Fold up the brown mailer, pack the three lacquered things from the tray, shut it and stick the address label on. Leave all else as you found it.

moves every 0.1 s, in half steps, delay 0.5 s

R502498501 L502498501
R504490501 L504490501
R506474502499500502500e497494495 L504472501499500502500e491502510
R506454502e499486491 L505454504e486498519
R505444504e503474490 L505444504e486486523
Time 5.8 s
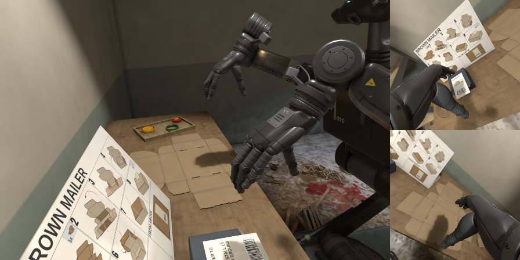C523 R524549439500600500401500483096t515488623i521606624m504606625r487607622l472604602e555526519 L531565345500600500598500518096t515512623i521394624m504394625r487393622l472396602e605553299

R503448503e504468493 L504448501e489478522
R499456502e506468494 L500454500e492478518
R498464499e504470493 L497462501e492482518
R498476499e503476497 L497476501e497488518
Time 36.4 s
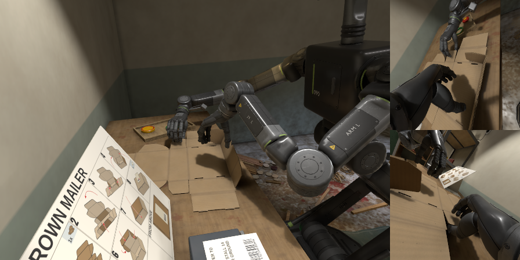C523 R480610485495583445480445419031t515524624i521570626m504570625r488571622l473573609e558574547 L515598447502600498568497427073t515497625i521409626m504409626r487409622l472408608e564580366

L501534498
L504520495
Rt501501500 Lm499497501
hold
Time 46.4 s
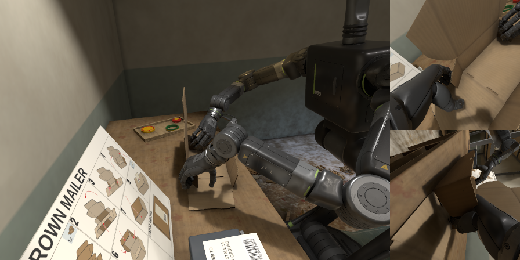C523 R497613474434575491506494400000t514544622i517556626m505554625r488551622l472551609e569565564 L504610410500598522595507470052t515487624i521419625m504420625r487419622l473417609e584586344

L461504544495476515500
L469504526497486510500
L486498510497498501500t500497500i499503500m501502500r500503500l500503500
L520474510497518489500t500496500i499502500m501500500r500505500l500505500
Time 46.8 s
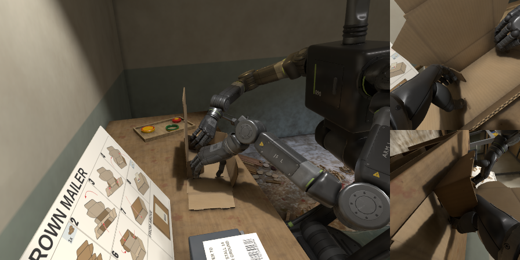C523 R497613474434575491506494400000t514544622i517556626m505554625r488551622l472551609e569565564 L504610426481596519598521494051t515487624i521421625m504420625r487419622l473417609e585596356

L542446513496536480500t501484498i499508499m500504500
R500536506 L536418505496540478500t502471494i500515498m500508499
L523406488500536481500t503466489i500519496m500511498l500501500e456440467
L532424466502534488500t499511502i500495501m500499501
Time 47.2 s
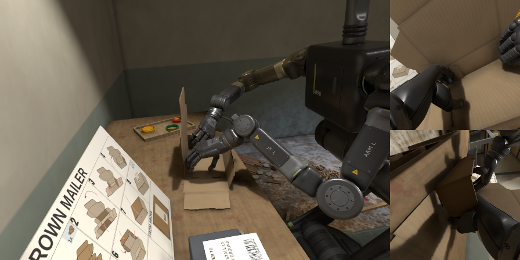C523 R497613474434575492506494400000t514544622i517557626m505554625r488550622l472550609e569565564 L501610431475596515597525501048t515485624i521422625m504422625r488421622l473419609e582599365

L554458448504534495500
L575492435503532499500
L583510430502528501500m500498500
L583518430501526503500
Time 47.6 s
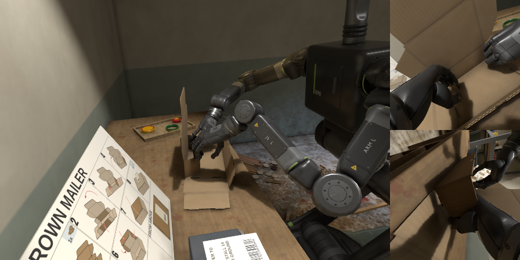C523 R497613474434575492506494400000t514544622i517557626m505554625r488550622l472550609e569565564 L509593431491598519596513475005t517455617i521439623m504431624r488424622l473422609e575590360

L583520430503528503500
L582522431503528503500
L577528434503526503500
L544548453501518503500
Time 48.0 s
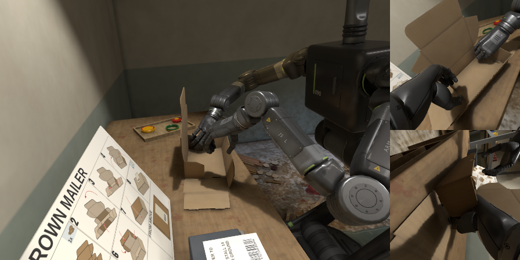C523 R497613474434575492506494400000t514544622i517557626m505554625r488550622l472550609e569565564 L522591420495598521590513458040t515480624i521425625m504425626r488424622l473422609e586587344

L505570477500510500500
L472578495501506498500
L453568502
L437532507
